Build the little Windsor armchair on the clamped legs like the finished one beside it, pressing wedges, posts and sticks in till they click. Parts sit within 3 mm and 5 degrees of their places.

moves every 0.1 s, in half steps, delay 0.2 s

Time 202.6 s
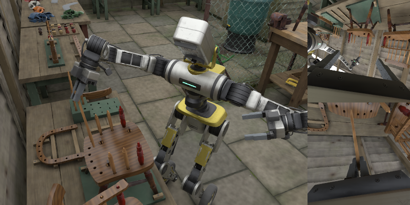C535 R433636436460583461566496425009e454626517 L590655429408534521478500402110e671678468

R534508422
R525514446
R512516470
R505516489
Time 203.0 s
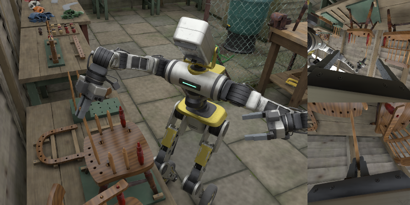C535 R441638416460583460566496425009e468625501 L591655429408534521478500402110e671678468

R501512499
R500506500
R500502500
hold
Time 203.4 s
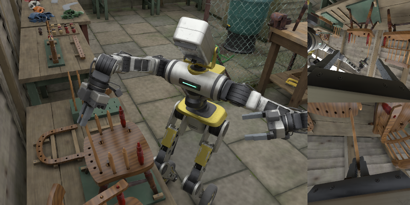C535 R443641413460583460567496426009e468626500 L590655429408534521478500402110e671678468

hold
R500508503
R501518504500500503500
R503526503
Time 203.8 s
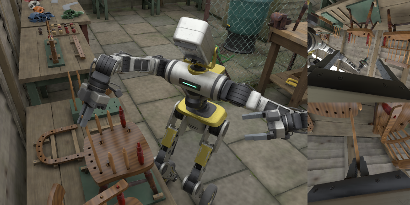C535 R443642413460583460567496425009e467627500 L591655429408534521478500402110e671678468

R504528501500500500500
R503526503
R501526501
R501524501
